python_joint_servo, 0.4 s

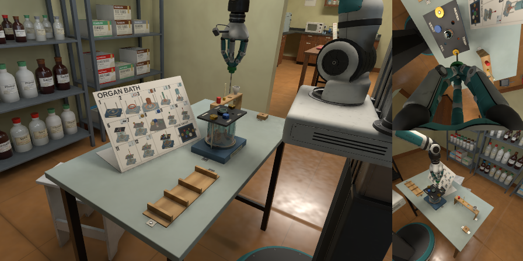R joints 26 3 119 0 58 57, 437 -186 358, 0 -1 -100, 13 -99 1, 2, tips 0 -9 147, 9 -3 147, 6 7 148, -5 7 147, -8 -2 148. Torso joints 771. Base. Camera 117 830 552, 38 -82 -43, -90 -44 5
arm.servo_j([0.457, 0.044, 2.081, -0.007, 1.012, 0.992])
arm.gripper.move(0.002)
arm.move_thumb(0.000, -0.009, 0.147)
arm.move_index(0.009, -0.003, 0.147)
arm.move_middle(0.006, 0.007, 0.148)
arm.move_ring(-0.005, 0.007, 0.147)
arm.move_little(-0.008, -0.002, 0.148)
torso.move(0.771)
base.move(0.000, 0.000, 0.000)

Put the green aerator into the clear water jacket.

arm.servo_j([0.304, 0.015, 2.198, 0.002, 0.926, 1.148])
arm.gripper.move(0.000)
arm.move_thumb(0.000, 0.000, 0.142)
arm.move_index(-0.004, 0.002, 0.139)
arm.move_middle(-0.005, -0.006, 0.138)
arm.move_ring(0.003, -0.004, 0.139)
arm.move_little(0.007, 0.003, 0.138)
